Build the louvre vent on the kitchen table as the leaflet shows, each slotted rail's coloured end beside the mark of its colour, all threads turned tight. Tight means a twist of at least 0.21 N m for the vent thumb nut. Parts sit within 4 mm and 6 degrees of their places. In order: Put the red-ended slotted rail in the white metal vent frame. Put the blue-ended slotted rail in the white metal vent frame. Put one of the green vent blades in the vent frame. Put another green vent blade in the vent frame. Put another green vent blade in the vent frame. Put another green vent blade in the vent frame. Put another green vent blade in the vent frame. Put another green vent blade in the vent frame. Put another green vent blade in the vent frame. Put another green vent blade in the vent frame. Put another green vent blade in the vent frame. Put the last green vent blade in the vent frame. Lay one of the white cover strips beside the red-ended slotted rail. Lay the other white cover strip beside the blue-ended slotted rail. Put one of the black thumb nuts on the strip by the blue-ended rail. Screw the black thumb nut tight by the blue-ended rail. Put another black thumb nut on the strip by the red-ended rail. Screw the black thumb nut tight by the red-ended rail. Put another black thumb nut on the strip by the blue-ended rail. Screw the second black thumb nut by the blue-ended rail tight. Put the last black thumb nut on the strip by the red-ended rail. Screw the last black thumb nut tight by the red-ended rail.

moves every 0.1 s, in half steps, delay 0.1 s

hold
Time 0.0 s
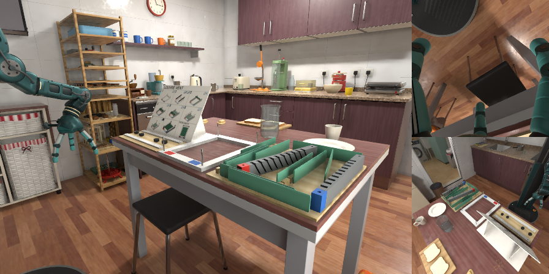C515 R361574479500600500540500592148t500416653i573542653m427542653e339489442

hold
R500498500
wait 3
B500500498
B500500493
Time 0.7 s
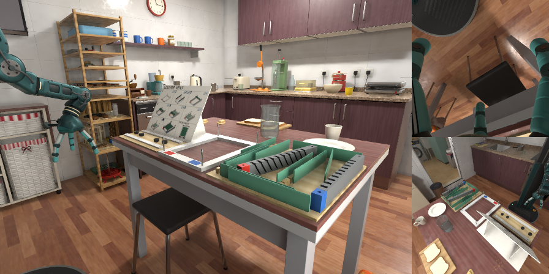C515 R361573479500600500540500592148t500416653i573542653m427542653e339489442

B500500486
B501500477
B501500469
B501500462
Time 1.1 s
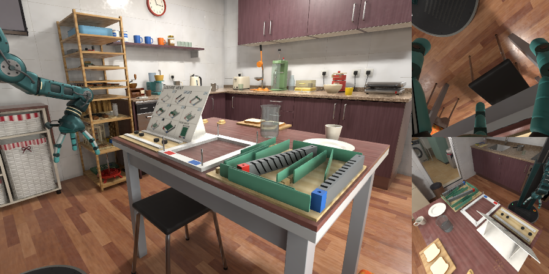C515 R364573477500600500544500590148t500416653i573542653m427542653e340489442

B500500455
R501500498 B501500448
B501500441
B502500436
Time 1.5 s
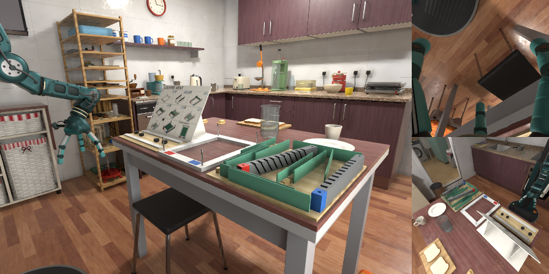C515 R374573471500600500556500583148t500416653i573542653m427542653e344489439

B501500430
B501500425
B501500421
B502500418
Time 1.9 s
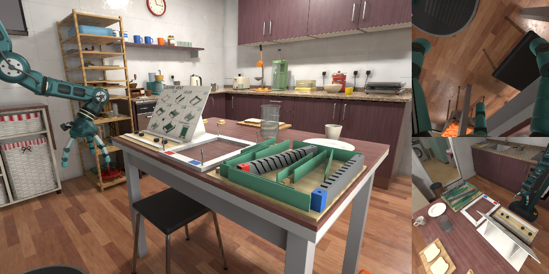C515 R386574460500600500571500570148t500416653i573542653m427542653e350489435

B502500415
B502500413
B502500411
B502500410
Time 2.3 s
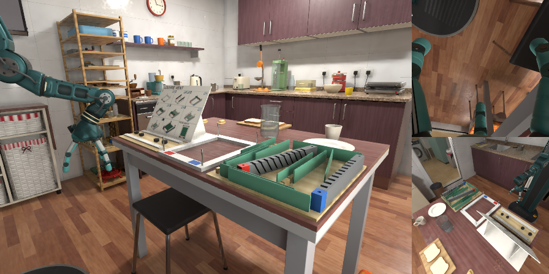C515 R397573443500600500586500551148t500416653i573542653m427542653e357489428

B502500410
R500500498 B502500411
B502500412
B501500414
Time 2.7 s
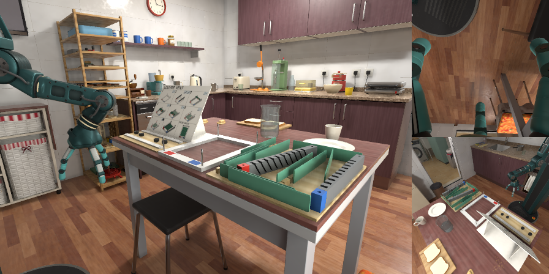C515 R404573424500600500596500528148t500416653i573542653m427542653e361489419

B501500417
B502500421
B502500425
B501500430
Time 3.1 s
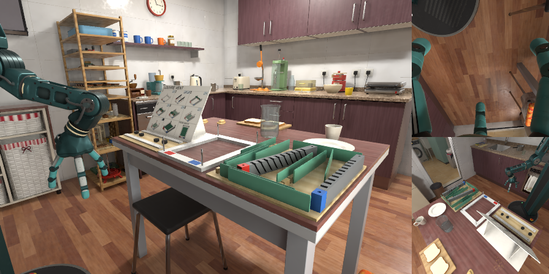C515 R406573405500600500600500505148t500416653i573542653m427542653e363489409

R501500502 B501500435
B501500442
B501500448
B501500455
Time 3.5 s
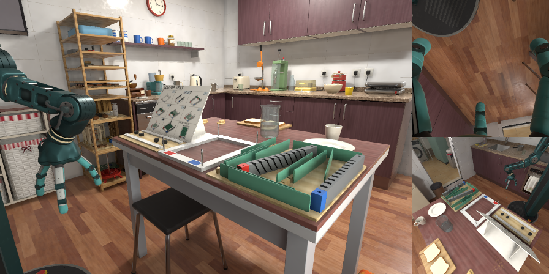C515 R405574392500600500599500489148t500416653i573542653m427542653e363489402

B501500461
B501500469
B501500477
R501500502 B501500485
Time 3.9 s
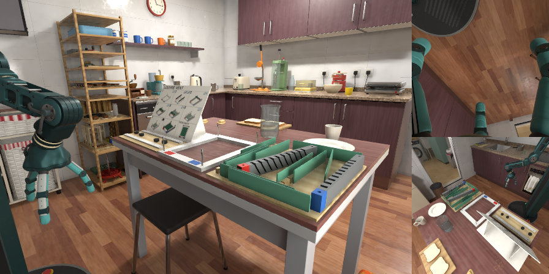C515 R403574382500600500597500476148t500416653i573542653m427542653e363489398

B500500493
B503500497
B511500497
B522500494
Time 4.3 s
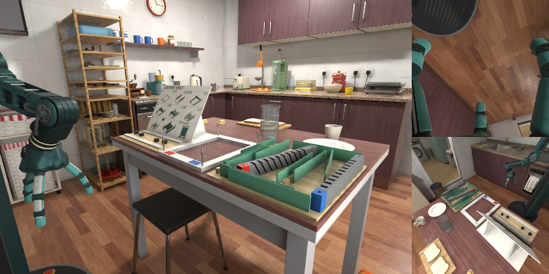C515 R403573380500600500597500474148t500416653i573542653m427542653e363489396

B531500491
B541500487
B549499484
B556499481
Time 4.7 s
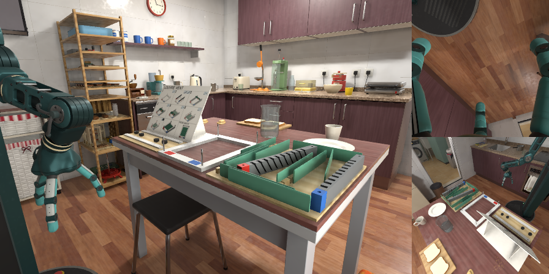C515 R415573375500600500596500472148t500416653i573542653m427542653e374489393

B562499481
R500500500 B567499480
B571498478
B573498477
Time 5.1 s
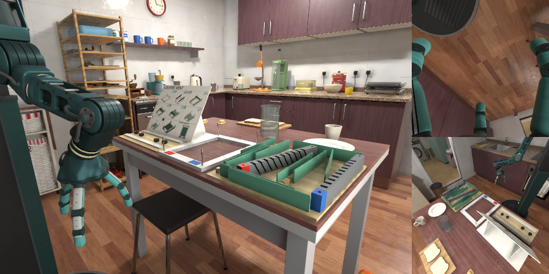C515 R438573362500600500594500466148t500416653i573542653m427542653e397489383

B574498478
B573499480
B571499479
B568499480
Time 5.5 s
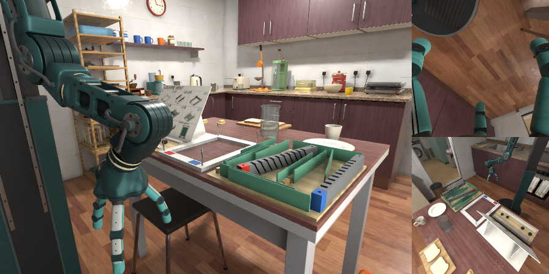C515 R464574347500600500592500461148t500416653i573542653m427542653e423489370

B563499480
B557499483
B550499484
B542499487
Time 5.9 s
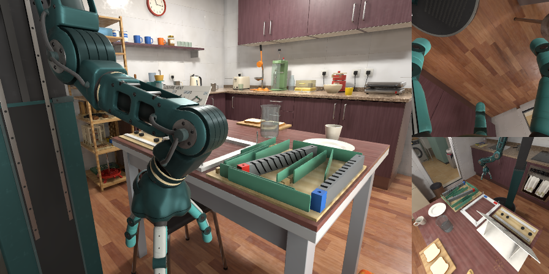C515 R483574334500600500590500456148t500416653i573542653m427542653e446489357

B533499491
B523500494
B513500497
B506500503
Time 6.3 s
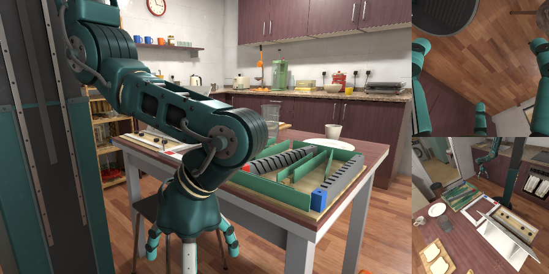C515 R495574325500600500588500453148t500416653i573542653m427542653e459489350

B505500517
B510500536
R502500501 B515500552
B517501559
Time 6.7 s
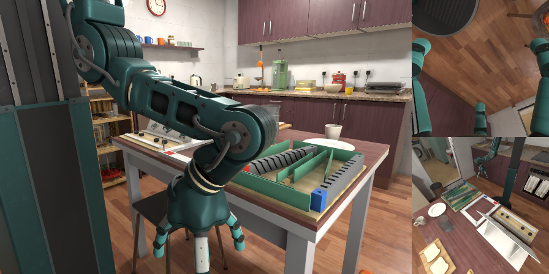C515 R498573327500600500590500457148t500416653i573542653m427542653e462489350

B516501555
B512500540
B506500519
hold
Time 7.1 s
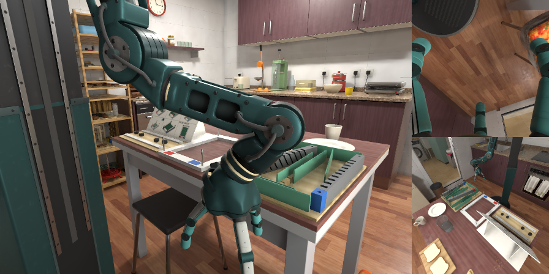C515 R511574336500600500596500472148t500416653i573542653m427542653e470489353

B500500500
B501500502
B502500505
R504502499 B503500508
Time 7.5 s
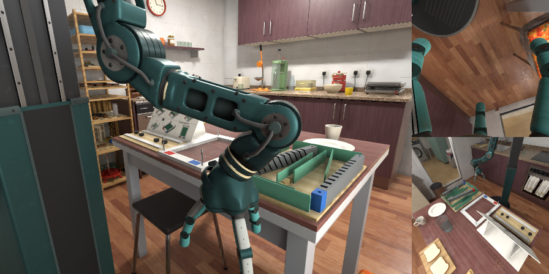C515 R510573337500600500596500472148t500416653i573542653m427542653e471489353

B503500510
B503500512
B503500513
B504500514
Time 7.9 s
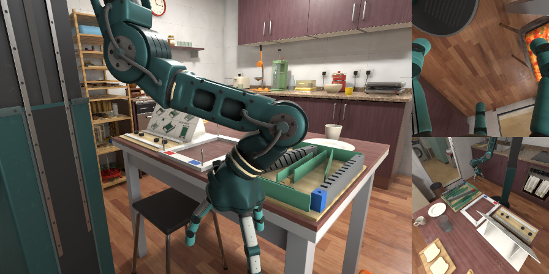C515 R513574338500600500597500475148t500416653i573542653m427542653e472489354

B505500515
B505500516
B505500517
B505500517
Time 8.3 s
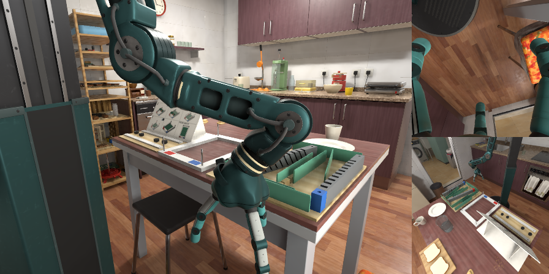C515 R516574341500600500598500479148t500416653i573542653m427542653e475489355

B505500518
B505500519
B506500519
B506500519
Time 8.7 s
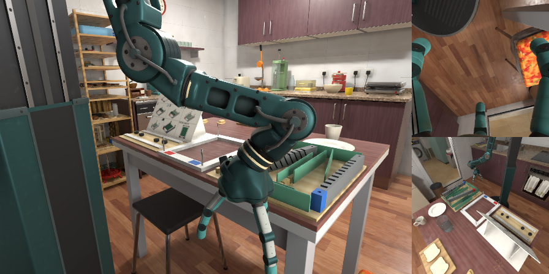C515 R519573345500600500599500484148t500416653i573542653m427542653e477489357

B506500518
B505500518
B505500518
B505500518
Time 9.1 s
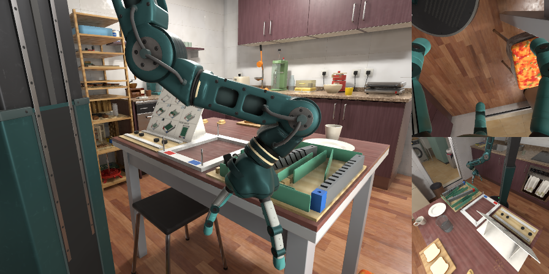C515 R522574349500600500599500490148t500416653i573542653m427542653e480489359

B505500516
B505500515
B504500514
B504500513
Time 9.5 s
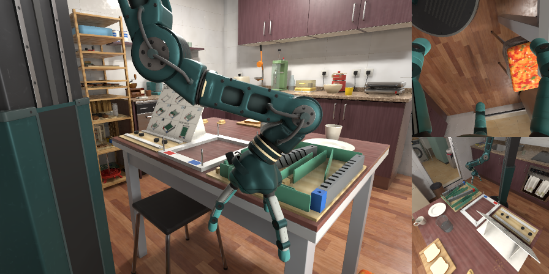C515 R525574352500600500600500494148t500416653i573542653m427542653e482489360

B503500511
B503500510
B503500508
B502500506
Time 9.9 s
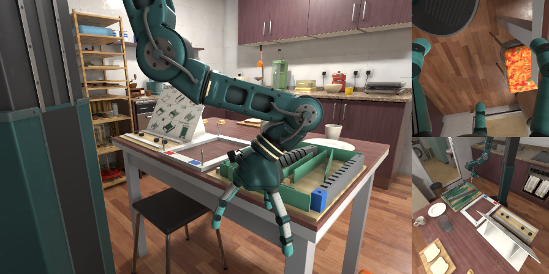C515 R526573355500600500600500497148t500416653i573542653m427542653e484489361

B501500505
hold
hold
hold
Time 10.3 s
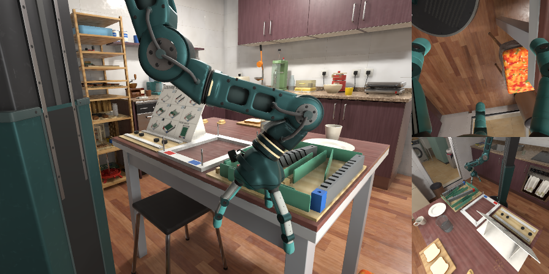C515 R527574356500600500600500499148t500416653i573542653m427542653e484489362

B501500501
hold
B501500502
B501500503
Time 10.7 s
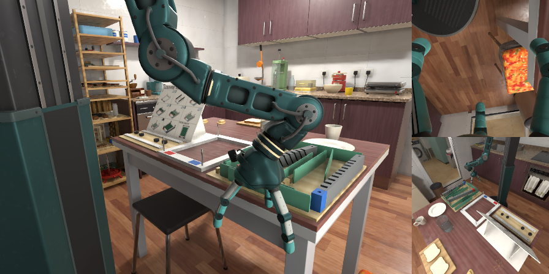C515 R527574356500600500600500499148t500416653i573542653m427542653e484489362

B501500504
B501500505
B501500505
B502500505
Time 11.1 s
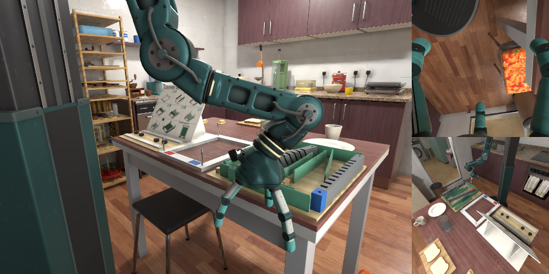C515 R527574357500600500600500500148t500416653i573542653m427542653e485489362

B502500506
B502500506
B502500507
B502500507
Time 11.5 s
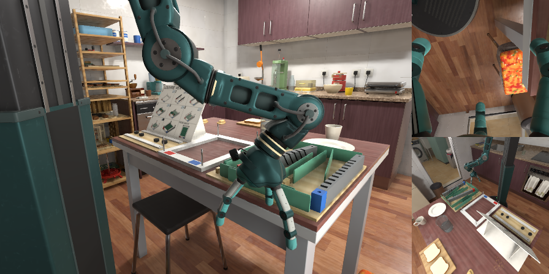C515 R528574358500600500600500501148t500416653i573542653m427542653e486489363

B502500508
B502500508
B503500508
B503500509
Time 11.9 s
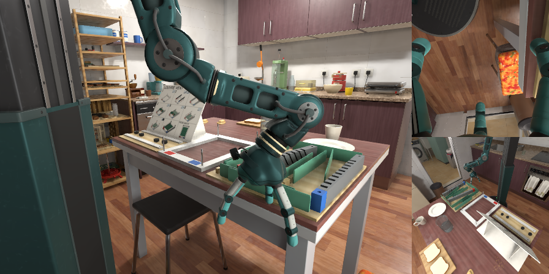C515 R529573360500600500600500504148t500416653i573542653m427542653e486489364

B503500509
B502500509
Ri504502498 B503500509
Ri506504498 B503500510
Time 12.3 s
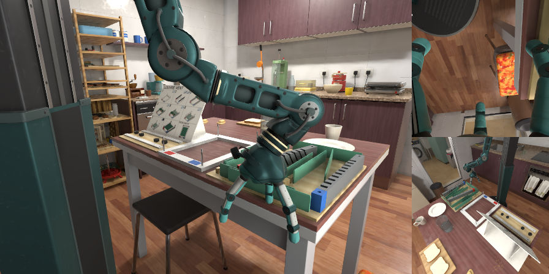C515 R530573362500600500600500506148t500416653i568539654m427542653e487489365

Ri508505497 B503500510
Ri511507496 B503500510
Ri515509494 B503500510
Ri518510493 B503500510
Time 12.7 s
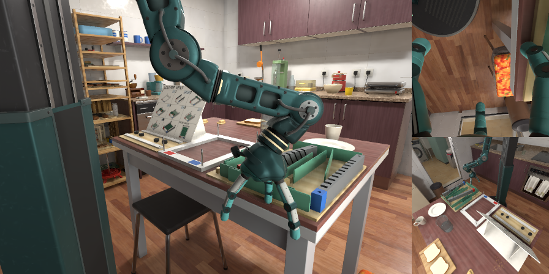C515 R531573364500600500600500509144t500416653i563536656m427542653e488489366

Ri519511491 B502500509
Ri520512491 B503500509
Ri519511490 B503500509
Ri516509491 B503500509
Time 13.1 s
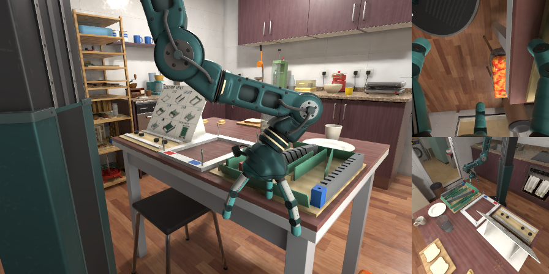C515 R532574367500600500599500511148t500416653i572542653m427542653e489489367

B502500509
B502500509
Ri510506494 B502500508
B503500507
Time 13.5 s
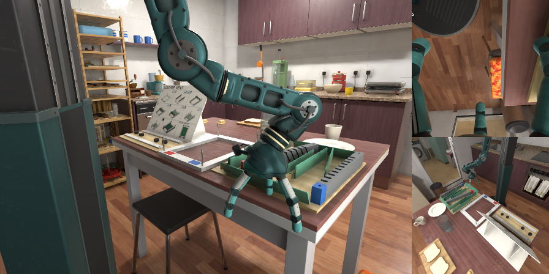C515 R533574368500600499599500514148t500416652i576544651m427542653e491489369

Ri509505495 B503500507
B502500507
Ri509505496 B501500507
B502500506
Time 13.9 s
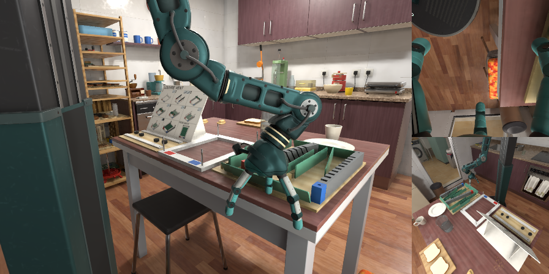C515 R534573370500600500599500516148t500416652i574543652m427542653e491489369

Ri510506495 B502500505
B502500505
B501500504
Ri514508493 B501500504
